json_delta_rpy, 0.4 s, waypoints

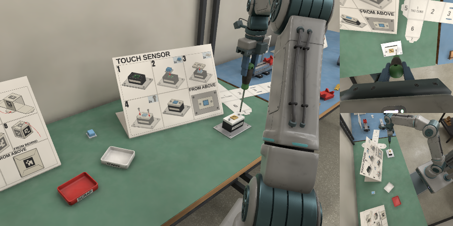R 349 -516 238, 0 1 -100, -30 -95 -1, 31. Base. Camera 29 373 636, 50 -67 -54, -79 -61 2

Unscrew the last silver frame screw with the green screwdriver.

{"arm": {"position": {"x": -1.6, "y": -0.6, "z": 1.1}, "rotation": {"roll": 0.2, "pitch": 0.5, "yaw": -51.7}, "grip": 0.24}, "base": {"forward": 0.0, "left": -0.1, "turn_left": 0.0}}
